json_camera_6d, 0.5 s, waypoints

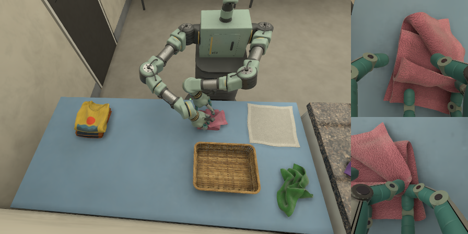R 180 50 1103, 53 36 77, -63 77 8, 1, tips 0 -16 145, -1 0 144, -9 2 143. L 201 -40 1145, 52 54 67, 52 42 -74, 66, tips 0 42 147, 36 -20 147, -35 -21 147. Base. Camera 1835, -7 -49 -87
{"right": {"position": [0.180, 0.050, 1.103], "rotation": [0.566, 0.523, -0.638, -0.628, 0.774, 0.078], "gripper": 0.001, "thumb": [0.000, -0.016, 0.145], "index": [-0.001, 0.000, 0.144], "middle": [-0.009, 0.002, 0.143]}, "left": {"position": [0.201, -0.040, 1.145], "rotation": [0.677, -0.734, 0.064, 0.523, 0.418, -0.743], "gripper": 0.066, "thumb": [0.000, 0.042, 0.147], "index": [0.036, -0.020, 0.147], "middle": [-0.035, -0.021, 0.147]}, "base": [0.000, 0.000, 0.000]}

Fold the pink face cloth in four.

{"right": {"position": [0.181, 0.050, 1.103], "rotation": [0.565, 0.523, -0.638, -0.628, 0.775, 0.078], "gripper": 0.032, "thumb": [0.000, 0.012, 0.127], "index": [-0.032, -0.018, 0.109], "middle": [0.021, -0.012, 0.117]}, "left": {"position": [0.202, -0.042, 1.144], "rotation": [0.676, -0.734, 0.063, 0.523, 0.418, -0.743], "gripper": 0.067, "thumb": [0.000, 0.042, 0.147], "index": [0.036, -0.021, 0.147], "middle": [-0.035, -0.021, 0.147]}, "base": [0.000, 0.000, 0.000]}
